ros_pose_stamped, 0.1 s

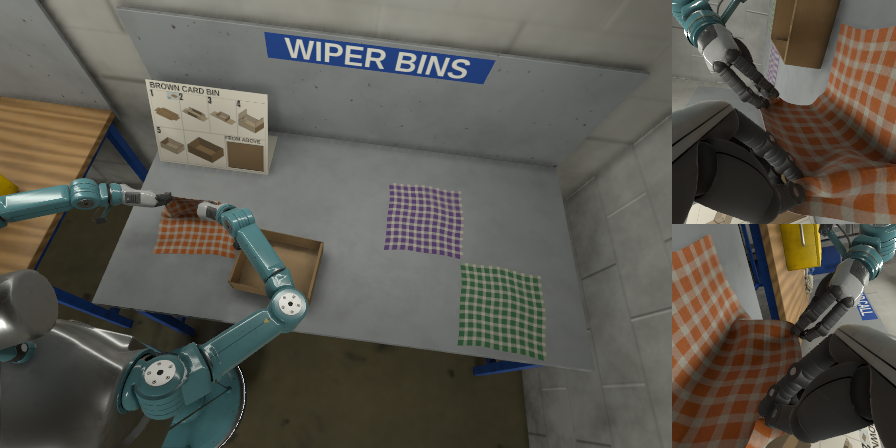R 592 -96 942, 60 19 -78, -10 98 17, 0, tips 14 44 124, 24 45 124, 4 51 125. L 592 80 942, 61 -14 -78, 1 99 -17, 0, tips 16 -42 123, 21 -56 126, 4 -51 123. Base. Camera 110 -547 1978, 44 5 -90, 20 -98 5
right_pose: {position: {x: 0.5922, y: -0.0956, z: 0.9422}, orientation: {x: -0.018, y: 0.942, z: 0.097, w: 0.320}}
right_gripper: {position: 0.0000}
right_thumb: {thumb_x: 0.0135, thumb_y: 0.0441, thumb_z: 0.1237}
right_index: {index_x: 0.0237, index_y: 0.0454, index_z: 0.1240}
right_middle: {middle_x: 0.0035, middle_y: 0.0513, middle_z: 0.1252}
left_pose: {position: {x: 0.5924, y: 0.0803, z: 0.9416}, orientation: {x: -0.022, y: 0.943, z: -0.081, w: 0.323}}
left_gripper: {position: 0.0000}
left_thumb: {thumb_x: 0.0158, thumb_y: -0.0421, thumb_z: 0.1231}
left_index: {index_x: 0.0215, index_y: -0.0561, index_z: 0.1256}
left_middle: {middle_x: 0.0037, middle_y: -0.0514, middle_z: 0.1230}
base: {forward: 0.0000, left: 0.0000, turn_left: 0.000}

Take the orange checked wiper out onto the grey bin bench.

right_pose: {position: {x: 0.6067, y: -0.0965, z: 0.9251}, orientation: {x: -0.018, y: 0.943, z: 0.084, w: 0.322}}
right_thumb: {thumb_x: 0.0169, thumb_y: 0.0604, thumb_z: 0.1161}
right_index: {index_x: 0.0196, index_y: 0.0357, index_z: 0.1192}
right_middle: {middle_x: 0.0042, middle_y: 0.0436, middle_z: 0.1215}
left_pose: {position: {x: 0.6066, y: 0.0800, z: 0.9248}, orientation: {x: -0.021, y: 0.943, z: -0.072, w: 0.324}}
left_thumb: {thumb_x: 0.0174, thumb_y: -0.0580, thumb_z: 0.1164}
left_index: {index_x: 0.0199, index_y: -0.0416, index_z: 0.1193}
left_middle: {middle_x: 0.0041, middle_y: -0.0487, middle_z: 0.1217}
